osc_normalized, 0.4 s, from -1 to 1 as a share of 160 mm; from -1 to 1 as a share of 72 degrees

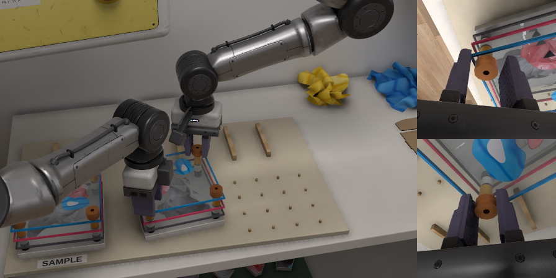R 96 -244 904, 0 0 -100, 49 87 0, 24. L -29 -105 904, 0 0 -100, 86 -51 0, 34. Base. Camera -801 46 1628, 76 -26 -60, -33 -94 0

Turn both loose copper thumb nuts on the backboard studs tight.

[0.000, 0.003, -0.001, 0.003, -0.001, -0.693, 0.71, 0.003, 0.001, 0.001, -0.001, 0.004, 0.496, 0.71, 0.000, 0.000, 0.000]
